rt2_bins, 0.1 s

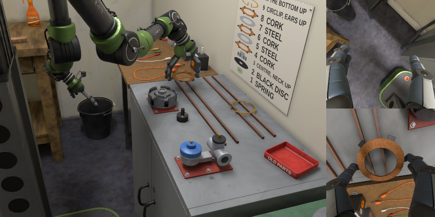R 546 190 960, -1 0 -100, -99 11 1, 110, tips 0 -61 145, 12 62 148, -12 69 147. L 145 509 738, 33 33 -88, 63 -77 -5, 126, tips 0 75 145, 12 -74 147, -12 -74 147. Base. Camera 101 -938 1500, 26 82 -50, 96 -29 2

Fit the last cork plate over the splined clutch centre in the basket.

0 118 119 136 128 128 116 63 128 128 128 128 128 128 128 128 128 128 128 128 128 128 128 0 128 128 128 128 128 128 128 128 128 128 128 128
